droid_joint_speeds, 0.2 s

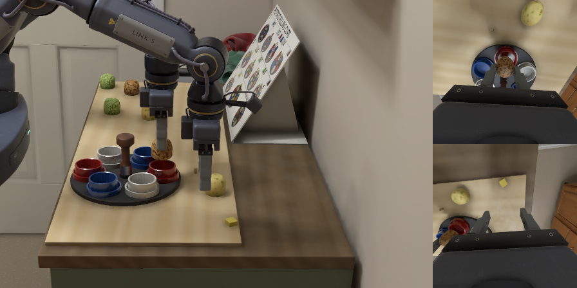R joints 4 45 -13 64 -11 68 -8, 588 -343 116, 0 0 -100, -1 -100 0, 67. L joints -39 67 2 56 -18 72 47, 504 -156 108, 0 0 -100, -1 -100 0, 39. Torso joints 528. Base. Camera 531 -1518 682, 6 92 -39, 100 -5 3

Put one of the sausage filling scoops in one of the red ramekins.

[0.00, 0.00, 0.00, 0.00, 0.00, 0.00, 0.00, 0.39, -0.01, 0.05, 0.00, -0.06, 0.00, 0.01, 0.01, 0.66, 0.000, 0.000, 0.000, 0.00]
